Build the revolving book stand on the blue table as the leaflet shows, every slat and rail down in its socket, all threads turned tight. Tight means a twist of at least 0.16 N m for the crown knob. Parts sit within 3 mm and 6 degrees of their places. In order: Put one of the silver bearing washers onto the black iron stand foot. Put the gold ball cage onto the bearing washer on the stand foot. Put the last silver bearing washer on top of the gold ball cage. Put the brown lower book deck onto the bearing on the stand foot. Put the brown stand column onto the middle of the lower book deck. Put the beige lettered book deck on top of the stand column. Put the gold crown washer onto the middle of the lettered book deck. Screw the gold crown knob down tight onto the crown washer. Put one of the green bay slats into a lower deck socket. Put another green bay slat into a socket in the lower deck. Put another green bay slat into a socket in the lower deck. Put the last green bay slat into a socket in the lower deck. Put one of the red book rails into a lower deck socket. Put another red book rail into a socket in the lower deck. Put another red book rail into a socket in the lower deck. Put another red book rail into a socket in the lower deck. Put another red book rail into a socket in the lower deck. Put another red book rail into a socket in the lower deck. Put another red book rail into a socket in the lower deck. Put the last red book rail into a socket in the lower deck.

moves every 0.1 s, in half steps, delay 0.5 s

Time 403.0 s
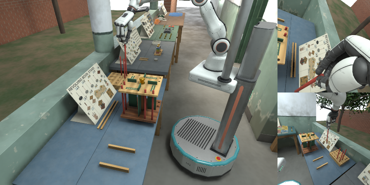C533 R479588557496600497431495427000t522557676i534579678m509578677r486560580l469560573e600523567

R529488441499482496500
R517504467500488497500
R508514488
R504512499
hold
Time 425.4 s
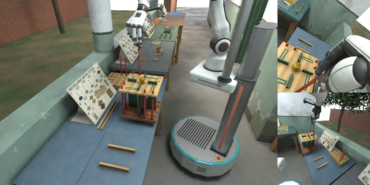C533 R503584521498600493459493409000t522558676i534577678m508576677r486561580l469559573e617514557

R504590502
R503586503
R503566503
R504544502
R503520500
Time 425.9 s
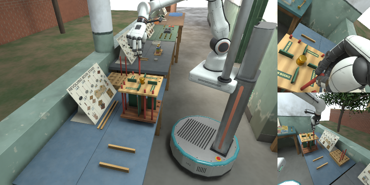C533 R503604521498600493459493409000t522558676i534577678m508576677r486561580l469559572e613516557

hold
hold
hold
hold
hold
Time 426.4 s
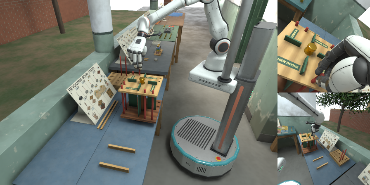C533 R503624521498600493459493409000t522558676i534577678m508576677r486561580l469559572e607519557

R504502502
R506508500498500501500
R506510500500500503500
R504508502
R504508499
R503510500
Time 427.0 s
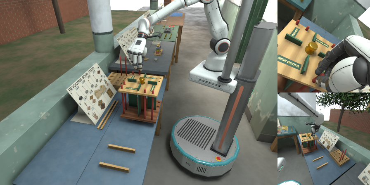C533 R503625521498600493459493409000t522558676i534577678m508576677r486561580l469559572e607519557

R503510500
R503510500
R503508500
R503508500
R503508500
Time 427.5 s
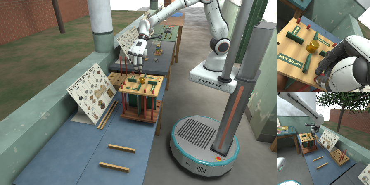C533 R504627521497600493459492409000t522558676i534577678m508576677r486561580l469559572e607519557

R503510500
R503508500
R503508500
R503506500
R503496500
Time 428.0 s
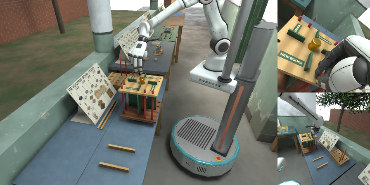C533 R504631521497600493459492409000t522558676i534577678m508576677r486561580l469559572e605520557

hold
hold
hold
hold
hold
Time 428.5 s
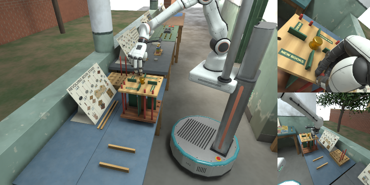C533 R504633521497600493459492409000t522558676i534577678m508576677r486561580l469559572e604520557

Rt500506498m500498499
Rt500499499i499501499m500503499r500499502l501500503
Rt499491500i501509500m501510500r500497509l502496506
Rt499488501i501511501m501512501r500496512l501497511
Rt499489502i500510501m501511502r500498509
Rt500494501i499504500m500505501r500499506l500500505
Rm500501500l500500502
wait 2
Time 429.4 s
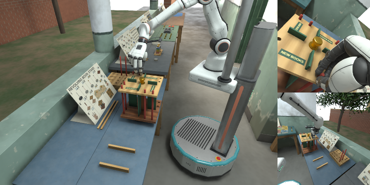C533 R504632521497600493459492409003t522555675i534580678m508579676r486560583l469558575e605520557

R503496503
R503490503
R503478500
R501464502
R498452510500502500500
R487454532500508500500
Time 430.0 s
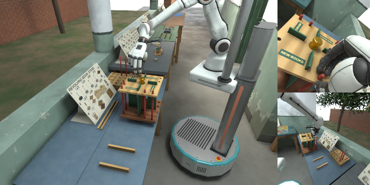C533 R504632521497600493459492409023t521545677i534589678m509589678r486557594l469556585e605520557

R473476564500514497500
R462496592502516496500
R454506607503518497500
R452508614503518500500
R452508614503518500500
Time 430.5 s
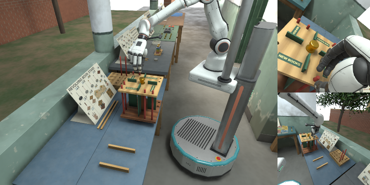C533 R503625522496600493459492409023t521545677i534589678m509589678r486557594l469556585e607518557

R452510614504518499500
R451510615504518499500
R452510617503520500500
R452510614503520500500
R452510614503522500500
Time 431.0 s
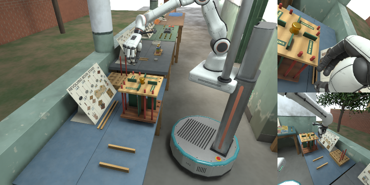C533 R493623546498600494445494417023t521545677i534589678m509589678r486557594l469556585e602522565

R452510614504522502500
R452510614504524502500
R451512612506524500500
R454516610506526500500
R459520600504528502500
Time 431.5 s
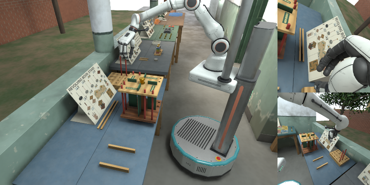C533 R479627578499600496431497428023t521545677i534589678m509589678r486557594l469556585e591532576

R468528580504524502500
R479542549504516502500
R490546522503508503500
R498534507
R500520500
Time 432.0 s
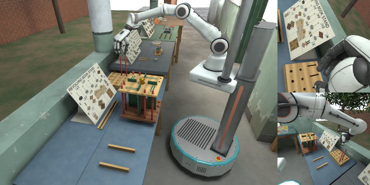C533 R465631609501600498417500445023t521545677i534589678m509589678r486557594l469556585e581548589

R502506499
hold
hold
hold
hold
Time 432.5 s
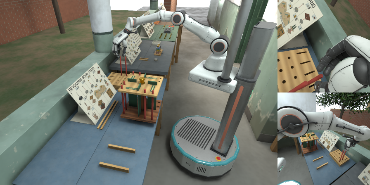C533 R460641622501600499410500456023t521545677i534589678m509589678r486557594l469556585e577559594

R500500500t500503500i500498500m500498500
Rt500505500i500495500m500495500
Rt500505500i500495500
Rt500505500i500494500m500495500
Rt500504500i500494500m500495500
Rt500504500i500494500m500495500
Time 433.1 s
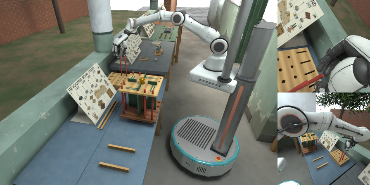C533 R460642622500600500410500456023t521545677i534589678m509589678r486557594l469556585e577558594

Rt500504500i500494500m500495500
Rt500504500i500494500m500495500
Rt500501500i500497500m500499500
Rt500504499i499498499m499498499r500500499l501500499
Rt501508497i498498498m499497498r500500496l501500496
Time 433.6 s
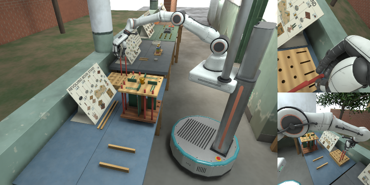C533 R459642622500600500410500456009t521551677i534581678m509582678r486557594l469556585e577559594

Rt501511496i498496498m499495497
Rr500500496l501501496
Ri499494498m500495498r500500496l501501496
R503494500r500500496
R503478500r500501496l500501497
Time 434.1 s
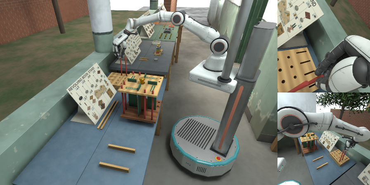C533 R459642622500600500410500456003t521553677i534576679m509578678r486557594l470556584e577559594

R503458500r500501496l500501497
R503442500
R505434496i499496499r499501496l500501497
R513422476501502502500
R524412451503504503500
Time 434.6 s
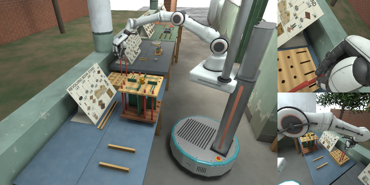C533 R459642622500600500410500456000t522556676i534575678m509577678r486557587l470557578e577559594

R533418428503506503500t500508498r500502498l500501498
R538434415503506503500
R543442406503508503500
R550442395503508503500r499502499
R556442387503508503500
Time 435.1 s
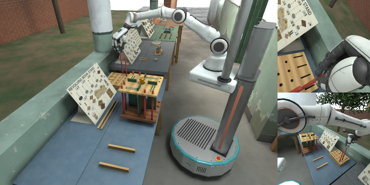C533 R460627620499600500410499457000t522556676i534575678m509577678r486558581l469558574e580552592

R559446387504508502500
R562448390504510502500
R565448390503512503500
R567450394503512503500
R571452395504512502500
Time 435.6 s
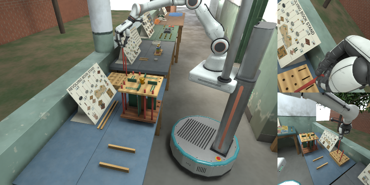C533 R470609596495600503407496464000t522556676i534575678m509577678r486560579l469560572e598527576

R574452396504512502500
R577452396503512503500
R578454397501514502500t499508497
R579456399502514499500
R581456400502516499500
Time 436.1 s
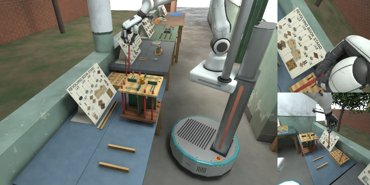C533 R486595566491599507404493474000t522556676i534575678m509577678r485561579l469560572e623512560

R581456400500516497500
R579458399499516498500
R577462399497518497500
R574468401495522494500
R569476405491524492500
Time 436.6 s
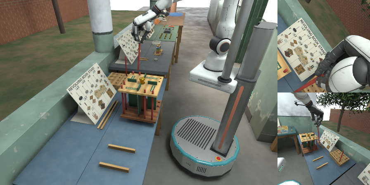C533 R507583537489599511401490486000t521556676i534575678m509577678r485561579l469560572e647509557

R557492415486526493500
R540510432482526491500
R522520455482520491500
R510522481489510493500
R502516496
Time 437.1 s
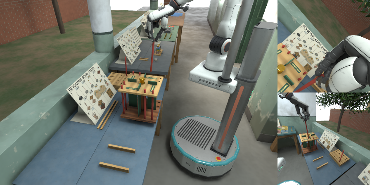C533 R528573510490599512401489504000t521556676i534575678m509577678r485561579l469560572e655509561

R501506502
hold
hold
hold
hold
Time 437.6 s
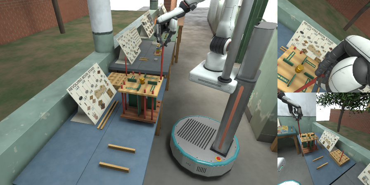C533 R538575493495600501403495525000t521556676i534575678m509577678r485561579l469560572e651509560

hold
R497500503
hold
hold
hold
R501500504501500502500
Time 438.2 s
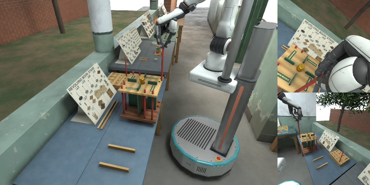C533 R538576493496600500403496525000t521556676i534575678m509577678r485561579l469560572e651509559

R500504506
R500506506501500502500
R501506504501500502500
R501502502
hold
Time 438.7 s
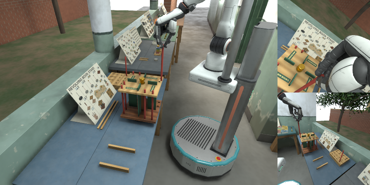C533 R538576493496600500403496525000t521556676i534575678m509577678r485561579l469560572e650509559

R500498503
Rt498507498m500494497
hold
R498500504
R494500508
R494502508
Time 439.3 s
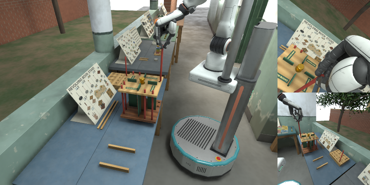C533 R537577494495600501403495524000t521556676i534575678m509577678r485561579l469560572e650509559

R498502504
R501504504
R501504504
R500506503
R500510503
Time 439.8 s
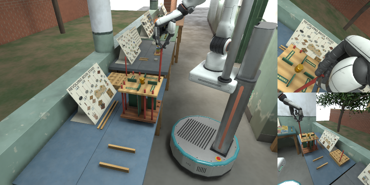C533 R536578495495600501403495525000t521555676i534574678m509577678r485561579l469560572e650509559

R503512503
R503510503
R501510502
R501498502t500509498
hold
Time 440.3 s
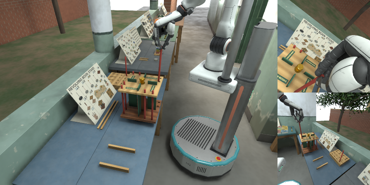C533 R536579495495600501403495525000t521555676i534574678m509577678r485561579l469560572e650509559

hold
hold
hold
hold
R500492503
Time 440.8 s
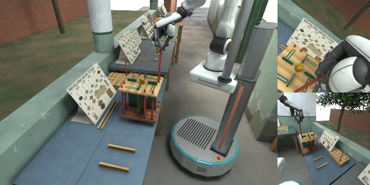C533 R536580495495600501403494525000t520555677i534574678m509577677r485561579l469560572e650509559

R501484502
R506480498
R508482494
R509486492
R508490494
hold
R501498502t502509497i499496498m500495498
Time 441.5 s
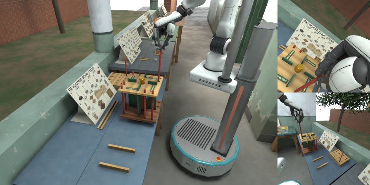C533 R536579495495600501403495524000t520555677i534575678m509577677r485561579l469560572e650509559

hold
hold
R500502506499500498500
R498506507497500497500
R498508507499500496500
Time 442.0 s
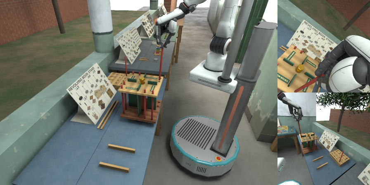C533 R537576493495600501403494524000t520555677i534575678m509577677r485561579l469560572e650509559

R500508506
R500504503499500498500
hold
hold
R501500504502500499500
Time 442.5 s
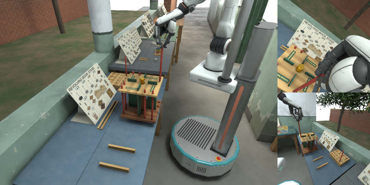C533 R537577493496600501403496525000t521556676i534575678m509577678r485561579l469560572e650509559

hold
R501500502503500500500
hold
hold
hold
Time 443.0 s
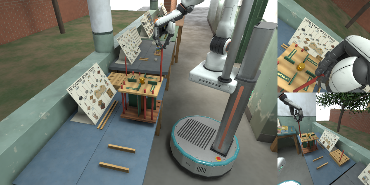C533 R537578494498600500403498524000t521556676i534575678m509577678r485561579l469560572e650509558

R501498504
R501496504501500502500
hold
R501498502501500502500
hold
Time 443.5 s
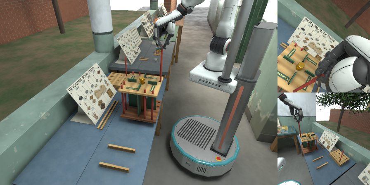C533 R537578494498600502403498524000t521556676i534575678m509577678r485561579l469560572e649509558

hold
hold
R500500506
R498502507
R498504507
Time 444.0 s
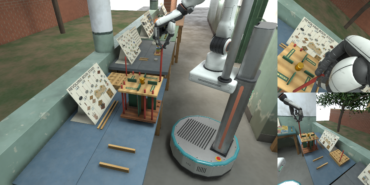C533 R537578494497600503403496524000t521556676i534575678m509577678r485561579l469560572e649509558

R500504506
R501504504
R501504504
R500506503
R500508503
R501510502
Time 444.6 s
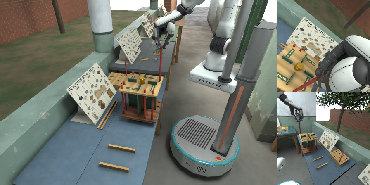C533 R536579495497600503403496524000t521556676i534575678m509577678r485561579l469560572e649509558

R501510502
R503510503
R503510503
R501506502
hold
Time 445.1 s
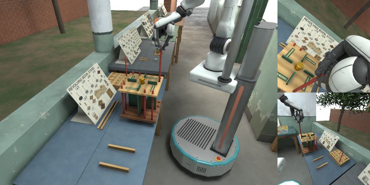C533 R536581495497600503403496524000t521556676i534575678m509577678r485561579l469560572e649509558

hold
R501522504
R501548504
R501574502
R501584502
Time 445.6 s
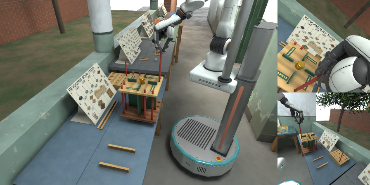C533 R536584495497600503403496524000t521556676i534575678m509577678r485561579l469560572e649509558

R501592502
R501590502
R503592503
R503588503501498502500
R501566504
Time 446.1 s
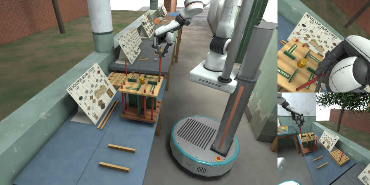C533 R536593495497600503403496524000t521556676i534575678m509577678r485561579l469560572e648509557

R501544502
R501520502
R501506502
Rt502509497i498495498
hold
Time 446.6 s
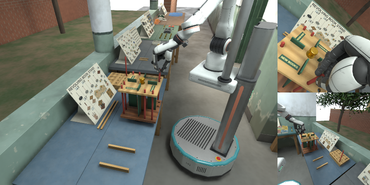C533 R536618495497600504403496524000t521556676i534575678m509577678r485561579l469560572e641509551

hold
R503502503
R503508503
R501510502
R501510502
